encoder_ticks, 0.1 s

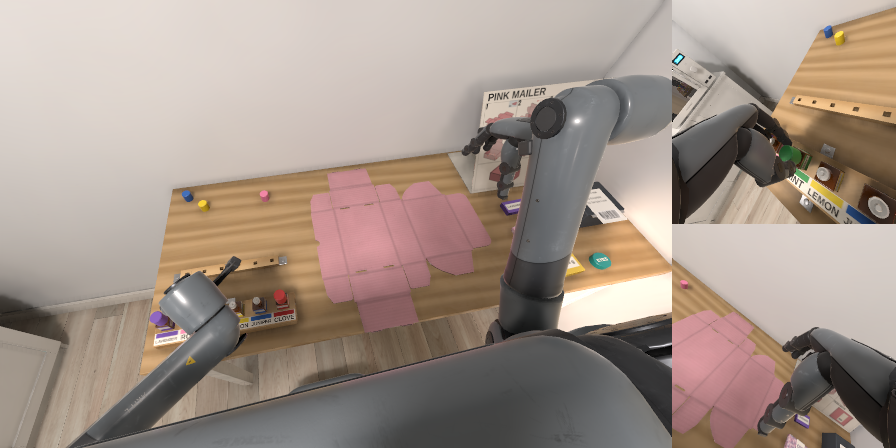R joints 6 16 23 138 26 -111 -2, 436 -382 320, 0 0 -100, 100 0 0, 96, tips 17 -13 122, 29 106 123, 6 107 125, -18 107 121. L joints -8 43 -45 129 -7 -100 107, 366 229 89, -6 -8 -100, -56 -82 9, 9, tips 15 -28 123, 25 -63 125, 6 -44 69, -13 -41 61. Torso joints 770. Base. Camera 120 -16 712, 54 -12 -83, -21 -98 0
2118,2228,2315,3620,2340,785,2024,96,17,-13,122,29,106,123,6,107,125,-18,107,121,1957,2539,1534,3514,1964,905,3263,9,15,-28,123,25,-63,125,6,-44,69,-13,-41,61,770,0,0,2048

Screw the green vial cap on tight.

2117,2228,2315,3619,2339,787,2023,96,17,-13,122,29,106,124,6,107,125,-18,107,121,1940,2691,1522,3562,2001,1117,3104,0,19,-45,118,24,-45,118,6,-44,66,-13,-41,58,770,0,0,2048
